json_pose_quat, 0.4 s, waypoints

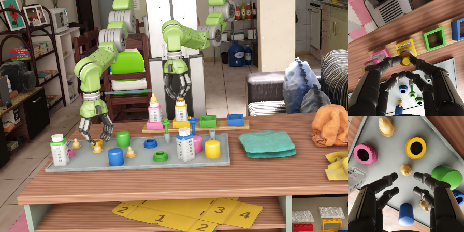R 622 -279 62, 0 0 -100, -60 80 0, 33, tips 19 -24 146, 18 24 147, -18 24 147, -18 -24 147. L 400 15 146, 0 0 -100, 46 89 0, 18, tips 18 16 147, 18 -19 147, -18 -6 146, -18 6 146. Base. Camera 2099 88 594, -95 -5 -30, -3 100 -8
{"right": {"position": [0.622, -0.279, 0.062], "rotation": [0.000, 0.315, -0.949, 0.000], "gripper": 0.033, "thumb": [0.019, -0.024, 0.146], "index": [0.018, 0.024, 0.147], "middle": [-0.018, 0.024, 0.147], "ring": [-0.018, -0.024, 0.147]}, "left": {"position": [0.400, 0.015, 0.146], "rotation": [0.002, -0.235, -0.972, 0.000], "gripper": 0.018, "thumb": [0.018, 0.016, 0.147], "index": [0.018, -0.019, 0.147], "middle": [-0.018, -0.006, 0.146], "ring": [-0.018, 0.006, 0.146]}, "base": [0.000, 0.000, 0.000]}

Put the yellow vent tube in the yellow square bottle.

{"right": {"position": [0.621, -0.279, 0.062], "thumb": [0.019, -0.025, 0.146], "index": [0.018, 0.025, 0.147]}, "left": {"position": [0.400, 0.016, 0.134], "rotation": [0.000, -0.236, -0.972, 0.001], "gripper": 0.003, "thumb": [0.018, 0.006, 0.143], "index": [0.018, -0.004, 0.141], "middle": [-0.018, 0.006, 0.140], "ring": [-0.018, -0.006, 0.140]}}
